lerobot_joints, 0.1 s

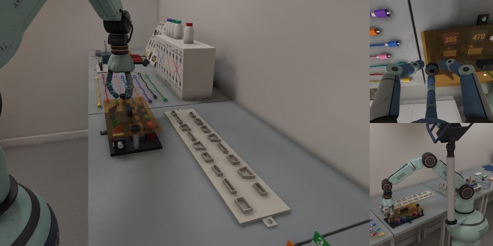R joints -60 40 82 -8 54 -169, 282 502 84, 0 0 -100, -59 -81 0, 34, tips 0 -25 146, 22 12 146, -22 12 147. Torso joints 283. Base. Camera 185 -399 393, 32 84 -43, 94 -35 3
{"j1.pos": -59.7, "j2.pos": 40.4, "j3.pos": 82.4, "j4.pos": -8.1, "j5.pos": 53.9, "j6.pos": -169.4, "grip.pos": 24, "thumb_x.pos": 0.0, "thumb_y.pos": -25.3, "thumb_z.pos": 146.1, "index_x.pos": 21.8, "index_y.pos": 12.4, "index_z.pos": 146.2, "middle_x.pos": -21.8, "middle_y.pos": 12.4, "middle_z.pos": 146.5, "t1.pos": 282.9, "forward.pos": 0.0, "left.pos": 0.0, "turn_left.pos": 0.0}

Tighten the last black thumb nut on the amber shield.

{"j1.pos": -59.7, "j2.pos": 40.4, "j3.pos": 82.4, "j4.pos": -8.1, "j5.pos": 53.9, "j6.pos": -169.0, "grip.pos": 23, "thumb_x.pos": 0.0, "thumb_y.pos": -23.3, "thumb_z.pos": 146.0, "index_x.pos": 19.9, "index_y.pos": 11.4, "index_z.pos": 146.2, "middle_x.pos": -19.8, "middle_y.pos": 11.3, "middle_z.pos": 146.5, "t1.pos": 282.9, "forward.pos": 0.0, "left.pos": 0.0, "turn_left.pos": 0.0}
